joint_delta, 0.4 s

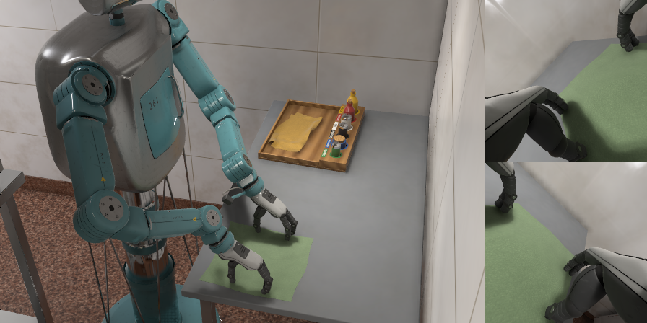R joints 42 52 -84 101 10 -52 82, 430 -265 17, 0 0 -100, 100 -7 0, 73, tips 15 3 125, 21 91 126, 4 91 125. L joints 36 -2 -71 70 -3 -69 69, 445 -58 17, 0 0 -100, -100 7 0, 73, tips 15 -3 124, 21 -91 125, 4 -91 125. Torso joints 456. Base. Camera 745 -1307 1147, -24 79 -57, 96 27 -3

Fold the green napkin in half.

R494494499486488512505500t500499500i500500500m500500500 L507500484485505510519500t500500500i500500500m500500499 T499
